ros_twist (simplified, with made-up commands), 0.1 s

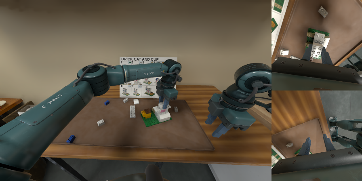R 360 -242 132, 0 0 -100, -100 0 0, 42. L 502 -77 95, 1 0 -100, -89 -46 0, 31. Base. Camera 116 14 442, 81 13 -57, 16 -99 0

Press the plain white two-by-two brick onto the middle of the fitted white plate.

right_twist: {linear: {x: 0.000, y: 0.000, z: 0.000}, angular: {x: 0.00, y: 0.00, z: 0.00}}
right_gripper: {position: 0.042}
left_twist: {linear: {x: 0.000, y: -0.001, z: -0.028}, angular: {x: 0.00, y: 0.00, z: 0.00}}
left_gripper: {position: 0.000}
cmd_vel: {linear: {x: 0.000, y: 0.000}, angular: {z: 0.00}}
